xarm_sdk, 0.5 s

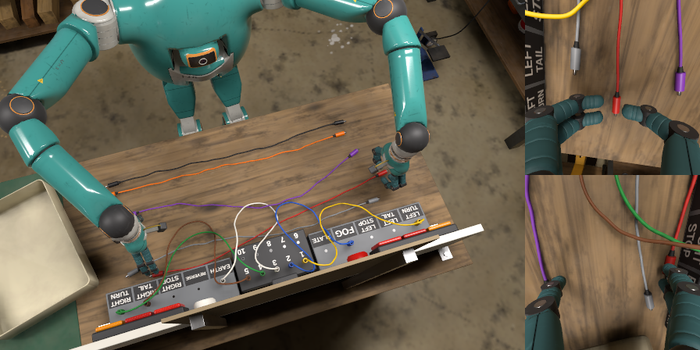R 597 -285 23, 2 0 -100, 100 0 2, 126, tips 0 -75 145, 12 76 146, -12 74 146. L 601 406 32, 0 0 -100, -99 -14 0, 22, tips 0 20 130, 12 -19 131, -12 -19 131. Base. Camera 884 -59 1110, -33 12 -94, 30 95 1
right.set_servo_cartesian([597.0, -285.0, 23.3, 178.7, 0.3, 90.2])
right.set_gripper_position(850)
right.move_thumb(0.0, -75.0, 145.3)
right.move_index(11.5, 76.1, 145.6)
right.move_middle(-11.5, 73.5, 146.5)
left.set_servo_cartesian([600.8, 406.3, 32.2, -179.9, -0.2, -82.0])
left.set_gripper_position(149)
left.move_thumb(0.0, 20.3, 129.7)
left.move_index(11.5, -18.6, 131.1)
left.move_middle(-11.5, -19.2, 130.9)
base.move(0.0, 0.0, 0.0)

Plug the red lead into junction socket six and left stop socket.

right.set_servo_cartesian([606.7, -285.5, 36.4, 179.2, 0.3, 90.2])
right.move_thumb(0.0, -74.2, 145.5)
right.move_index(11.5, 73.6, 147.2)
left.set_servo_cartesian([600.9, 406.1, 32.2, -179.9, -0.2, -82.0])
left.move_thumb(0.0, 20.3, 129.6)
left.move_index(11.5, -18.7, 131.0)
left.move_middle(-11.5, -19.3, 130.8)
base.move(0.1, 0.2, 0.0)
